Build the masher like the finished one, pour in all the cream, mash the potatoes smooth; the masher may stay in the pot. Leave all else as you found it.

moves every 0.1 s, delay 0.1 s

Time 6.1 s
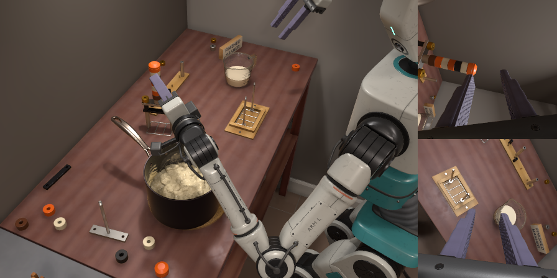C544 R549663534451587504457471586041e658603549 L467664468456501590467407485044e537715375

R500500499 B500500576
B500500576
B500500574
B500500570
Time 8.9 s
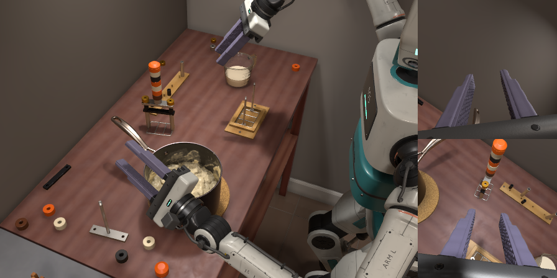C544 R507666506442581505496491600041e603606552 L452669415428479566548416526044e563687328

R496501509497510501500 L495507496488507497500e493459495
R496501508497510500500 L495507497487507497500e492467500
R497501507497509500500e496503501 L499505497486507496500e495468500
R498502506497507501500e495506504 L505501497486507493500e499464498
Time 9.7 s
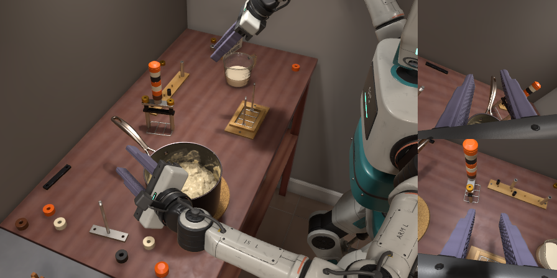C544 R504667512442581512520499598041e601607551 L455671411442520579542424550044e561654325

L533504502477503488500e509469500
L539506503473502488500e509472501
L545512498468499490500e508476502
L549516489463497494500e509480501
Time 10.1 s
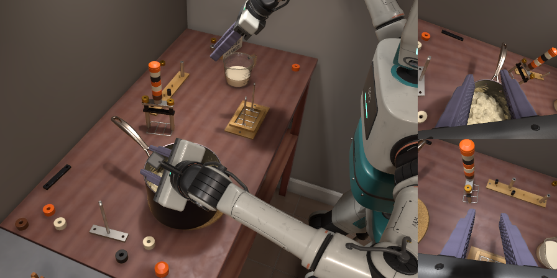C544 R504667513442581513522500598041e601607551 L469673412451556567533440573044e564641325

L547514479462494500500e508484501
L540509472464493504500e505487502
L529504473472494505500
L519501480481495504500
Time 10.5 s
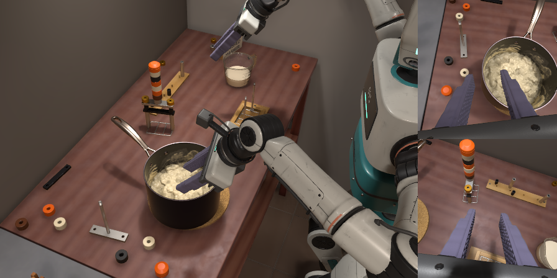C544 R504666513442581513522500598041e601607551 L488678402446580525525487596044e568634325

L509501490490498502500
hold
hold
hold
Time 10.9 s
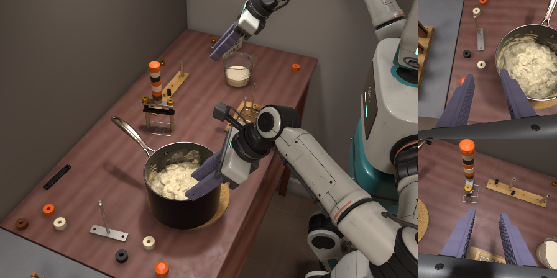C544 R504667513442581513522500598041e601607551 L491678398442581513522500598044e569632325

hold
L501500501
hold
hold
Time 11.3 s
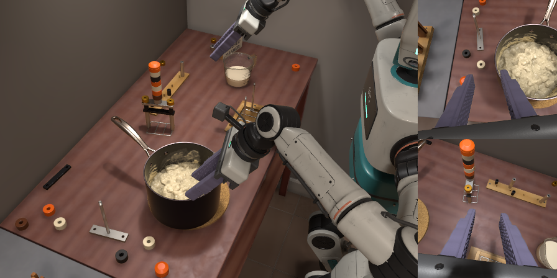C544 R504667513442581513522500598041e601607551 L491678398443581513522500597044e569632325

hold
B505500505
B518500518
R498501499 B534501534
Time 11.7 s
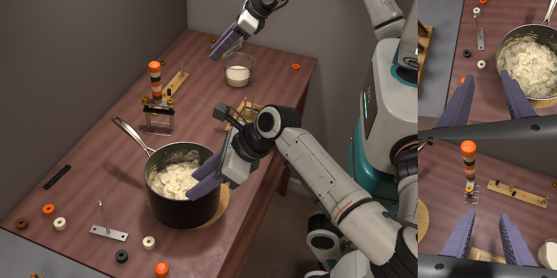C544 R503666511442581512521500598041e600607551 L491678397442581512521500598044e569632325

B546502545
L498502499 B549502548
L500500499500499500500 B542502542
B528501528
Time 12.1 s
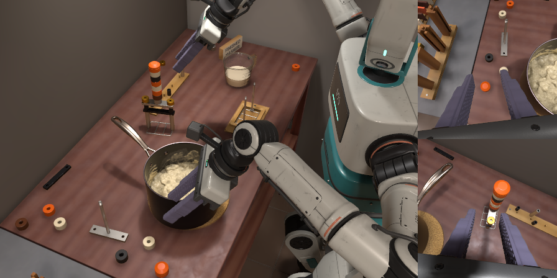C544 R475667496441581505508500600041e569607549 L478678381442581505508500600044e566632321

hold
R503499501 L502498501 B501500492
L502498502 B501500476
R500500502 L499500502500501500500 B505500462
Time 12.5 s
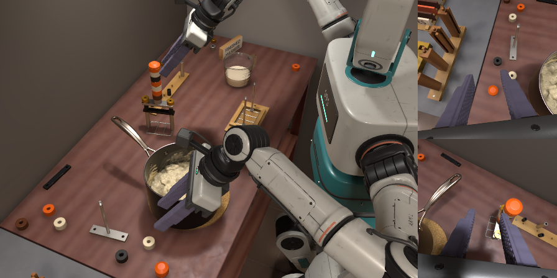C544 R470666494441581504506500600041e557607548 L475678380441581503506500600044e564632320

B507500451
R500500501 L499501501 B509499441
R502499501500501500500 B510499433
B511499429
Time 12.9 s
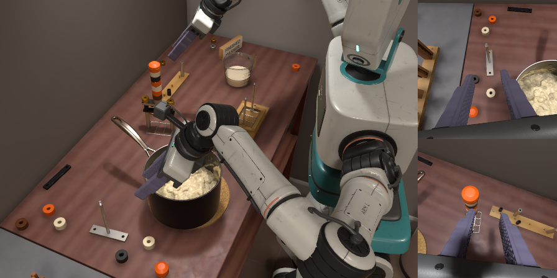C544 R476666516442581513522500598041e570607554 L463678402443581513522500597044e543632327

B511500428
R500500500 B511500431
B510499436
B509499444
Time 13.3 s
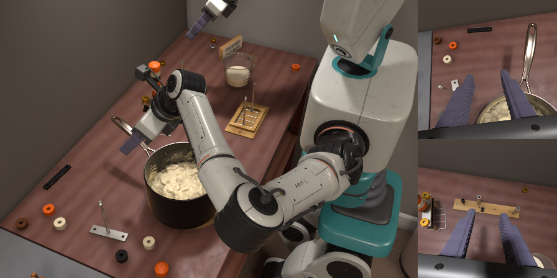C544 R489667544447581525543500590041e590607560 L452678435447581525543500590044e515632345

R500500500 B507500455
B504500469
R499499498 L500500498 B502500484
R499500498500499500500 L501499498
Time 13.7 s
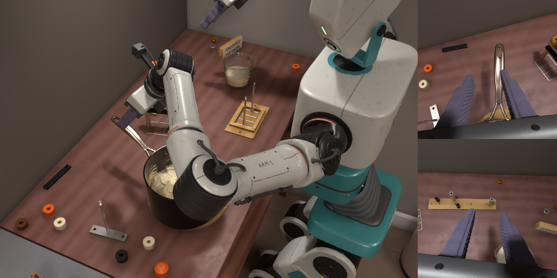C544 R499667558450581531553500585041e603607562 L449678454450581531553500585044e498632359

hold
R500500500500500500500
L500500500
hold
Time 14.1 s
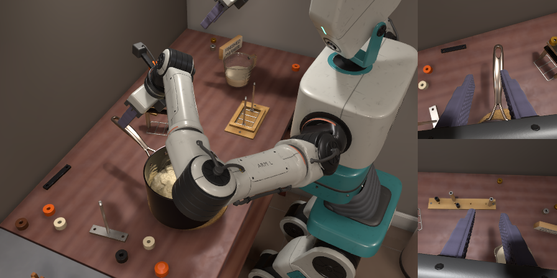C544 R499667557450581531553500585041e603607562 L449678454450581531553500584044e498632359

hold
R496508503500500499491 L492503499500500500540
R490517508499500498500 L482506497499500499540
R483529513498501497500 L470510495499499498540
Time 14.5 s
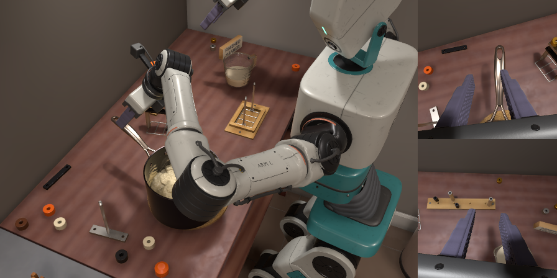C544 R498669559451581531553500585041e602608562 L447679454450581531554500584044e497632360

R479537516498501497500 L461513494499499498540
R476542519498501497500 L455515493499499498540
R475544520497500497500 L453516493499499498535
R475545520497500496500e469523501 L452516493498499498500
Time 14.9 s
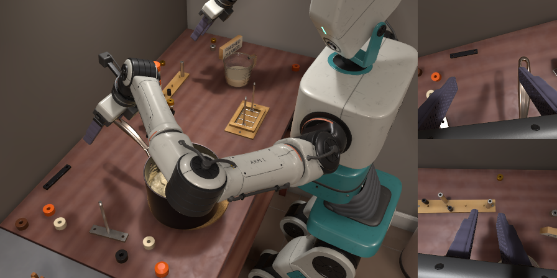C544 R490683565455584529554500584032e592614564 L432684451453583529553500585102e494634363

R475544520498501496500 L452517493498500498500e485507520
R475542519498501497500 L453521494499499498500e484509522
R477539517498501497500 L456527497499499498500
R483529514498501498500 L462533502498499498500
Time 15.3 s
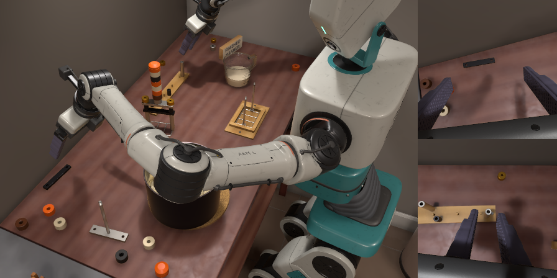C544 R479702574461588526555500583032e578625564 L411692448456586527552499586118e488636372

R489519509499500499500 L467539505498499498500
R495508504 L473542507499499498500
R499502501 L478544509499499499500
L481544510499499499500
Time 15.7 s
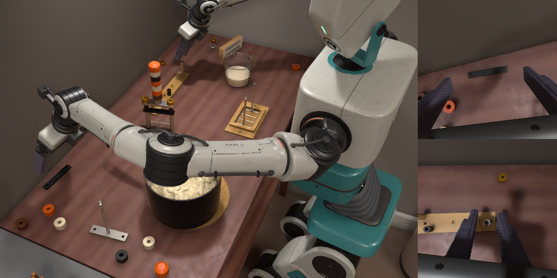C544 R474711578463590524555500583032e572633564 L397708450460588524551499586118e481643385

L484540511499499499500
L488530508499499499500
L492520505499500499500
L496509503
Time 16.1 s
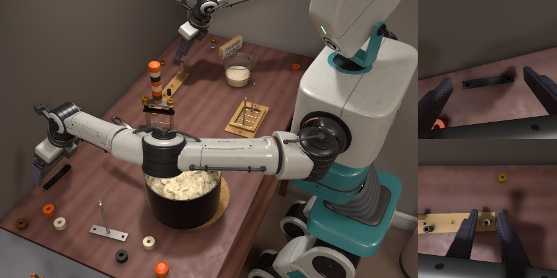C544 R474711578463590525555500583032e572633564 L390725454462590522550500587118e477652397

hold
L500500500
hold
hold
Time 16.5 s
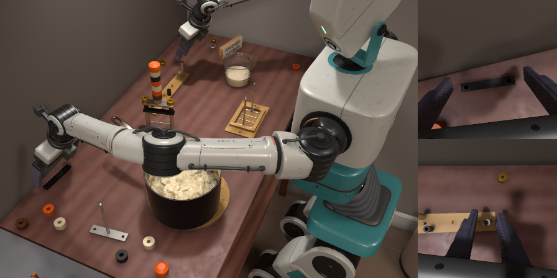C544 R474711578463590525555500583032e572633564 L389727455462590522550500587118e477654400

hold
L499499499
hold
L500500499
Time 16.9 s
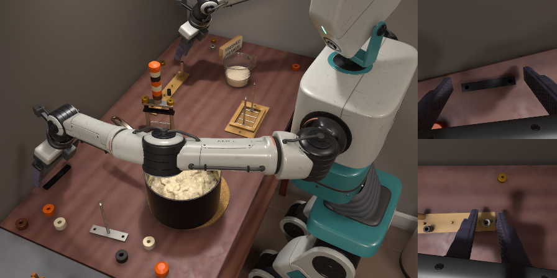C544 R474711578463590525555500583032e572633564 L388727454462590522550500587118e477654400

hold
hold
hold
R499506500
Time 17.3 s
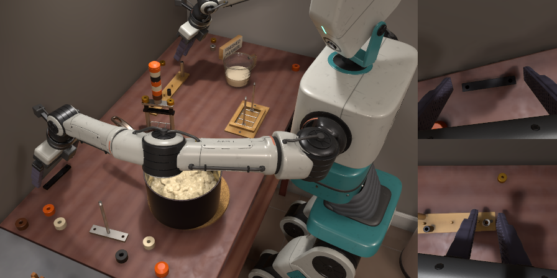C544 R474711578463590525555500583032e572633564 L389727454462590522550500587118e477654400

R499512501
R500518501e497512503
R500521500e498517505
R500520500
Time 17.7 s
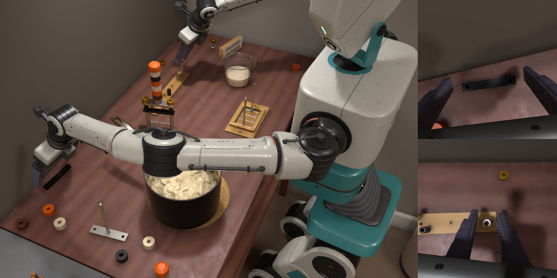C544 R474716578463590525555500583032e571636564 L388727454462590522550500587118e477654400

R500513500
R500506500
hold
hold
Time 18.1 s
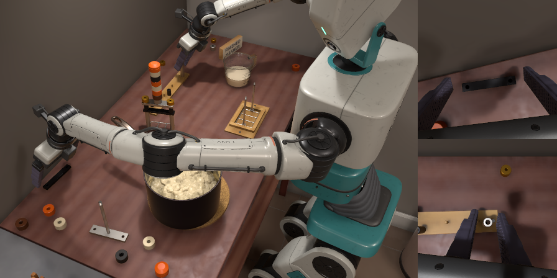C544 R474722578463590525555500583032e570640565 L388727454462590522550500587118e477654400

R500500500500500500468
hold
hold
hold
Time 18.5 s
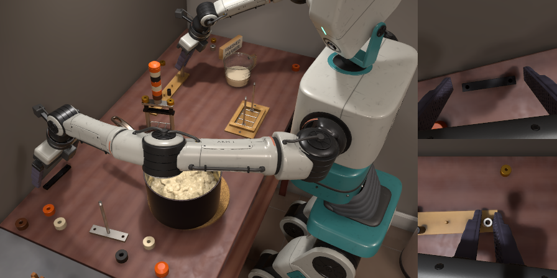C544 R474722578463590525555500583013e570640565 L388727454462590522550500587118e477654400

hold
hold
hold
hold
